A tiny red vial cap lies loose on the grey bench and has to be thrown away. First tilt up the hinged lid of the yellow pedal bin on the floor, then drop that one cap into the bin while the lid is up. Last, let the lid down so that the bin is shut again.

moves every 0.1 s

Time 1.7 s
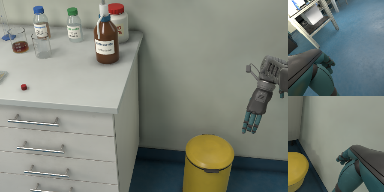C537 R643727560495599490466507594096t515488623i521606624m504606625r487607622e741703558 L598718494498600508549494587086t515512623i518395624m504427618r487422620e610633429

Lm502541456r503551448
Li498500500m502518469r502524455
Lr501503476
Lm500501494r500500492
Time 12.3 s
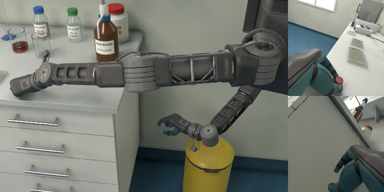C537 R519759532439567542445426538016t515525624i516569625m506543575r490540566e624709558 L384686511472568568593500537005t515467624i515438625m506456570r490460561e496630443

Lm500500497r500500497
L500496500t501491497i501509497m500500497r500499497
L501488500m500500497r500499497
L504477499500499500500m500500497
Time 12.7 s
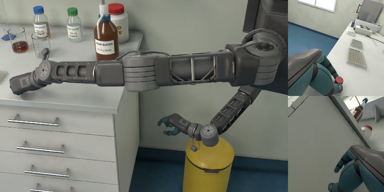C537 R519759532439567542445426538016t515525624i516569625m506543575r490540566e624709558 L385683511472568568593500538005t515467624i515438625m507456566r490459558e496629442

L509467497500498500500t501490497m500500497r500499498
L517460494499497499500
L525456491499496499500i501509497m500499498r500499499e510469467
L532455489499495499500t501489497i502510497r500499499e514470463
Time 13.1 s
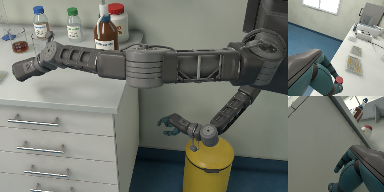C537 R518759532439567542445426538016t515525624i516569625m506543575r490540566e624709558 L392666508469569566591500543006t515467624i515438625m507455563r490458556e499618432

L537458487499495499500e517473462
L540461486499495499500
L542464486499495499500
L545467485499494499500
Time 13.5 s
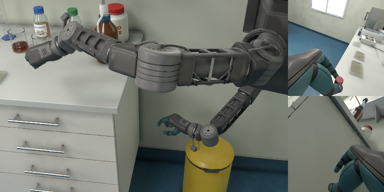C537 R519759532439567542445426538016t515525624i516569625m506543575r490540566e624708558 L409650501464570562587500550006t515467624i516438625m507455563r490457555e506609416

L547471484499494499500
L548474483499494498500
L549477483498493498500
L550481482498493498500e520498475
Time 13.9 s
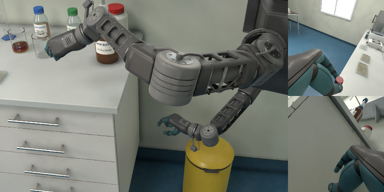C537 R519759532439567542445426538016t515525624i516569625m506543575r490540566e624708558 L428640494459571557581500558006t515467624i516438625m507455563r490457555e514608403

L551485482498493499500e520501476
L547489483499493499500e518502480
L541493486499494498500e514505484
L533496489499495498500
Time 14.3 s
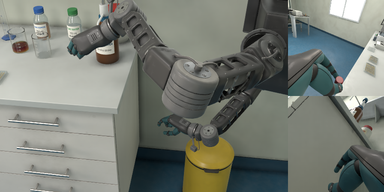C537 R519759532439567542445426538016t515525624i516569625m506543575r490540566e624709558 L446635487455572552575500566006t515467624i516438625m507455563r490457555e522609394

L526499491499496498500
L516500494499498499500
L507501497
hold
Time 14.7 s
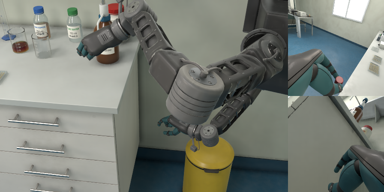C537 R519759532439567542445426538016t515525624i516569625m506543575r490540566e624709558 L452635484454573550574500568006t515467624i516438625m507455563r490457555e524611392

L500500501
hold
hold
Lt502490497i501510497 B499500500
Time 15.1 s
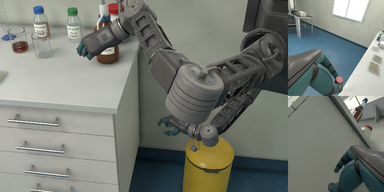C537 R519759532439567542445426538016t515525624i516569625m506543575r490540566e624709558 L452635484454573550574500568006t515467624i516438625m507455563r490457555e524611392

B494499500
B485496501
B473492502
B462489502
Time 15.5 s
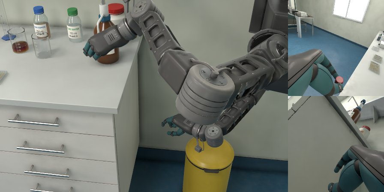C537 R525758531439567542445426538016t515525624i516569625m506543575r490540566e629708557 L459635483454573550573500568006t516467624i515438625m507455563r490457555e530611391

B453487503
B445484503
B439483504
B435482504
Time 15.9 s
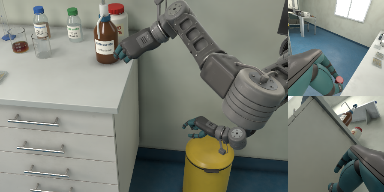C537 R549759526438567541445426538016t515525624i516569625m506543575r490540566e651708554 L484635478453573550573500569006t516467624i515438625m507455563r490457555e553611387

B433481504
B433482503
B435483503
B439483504
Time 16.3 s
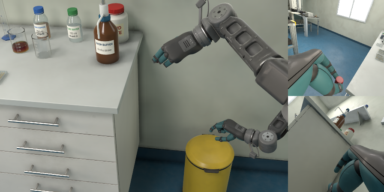C537 R578759521438567541444426537016t515525624i516569625m506543575r490540566e679709550 L512635472453573549572500569006t516467624i515438625m507455563r490457555e583611381

B444485504
B451488503
B461490502
B471492502
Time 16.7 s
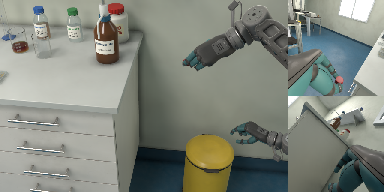C537 R598759517438567540444426537016t515525624i516569625m506543575r490540566e700709547 L533635467453573549571500570006t516467624i515438625m507455563r490457555e605611377

B482495501
hold
hold
hold
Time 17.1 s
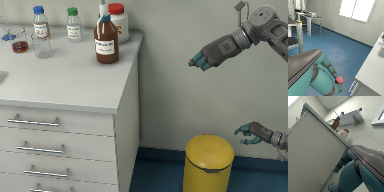C537 R600759517437567540444426537016t515525624i516569625m506543575r490540566e705709546 L535635467452573549571500570006t516467624i515438625m507455563r490457555e610611377

hold
hold
Lt500489497
hold
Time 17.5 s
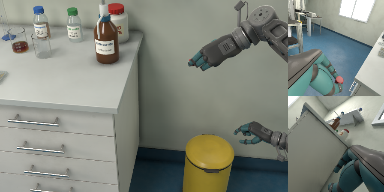C537 R600759517438567540444426537016t515525624i516569625m506543575r490540566e704709546 L535635467452573549571500570006t516467624i515438625m507455563r490457555e610611377

hold
hold
hold
R500501500 L500501500
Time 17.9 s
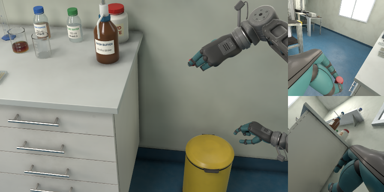C537 R600759517438567540444426537016t515525624i516569625m506543575r490540566e705709546 L535635467452573549571500570006t516467624i515438625m507455563r490457555e610611377

R500505500e500505500 L500505500e500505500
R500510500e500510500 L500510500e500510500
R500515500e500516500 L500515500e500516500
R500519500e500519500 L500519500e500519500
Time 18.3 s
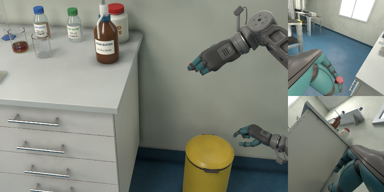C537 R600764517438567540444426537016t515525624i516569625m506543575r490540566e704712546 L535640467452573549571500570005t516467624i515438625m507455563r490457555e610614377

R500523500e499521499 L500524500e500522500
R500526500e499521499 L500525500e500523500
R500525500e499521499 L500525500e500523500
R500523500e500522500 L500522500e500522500
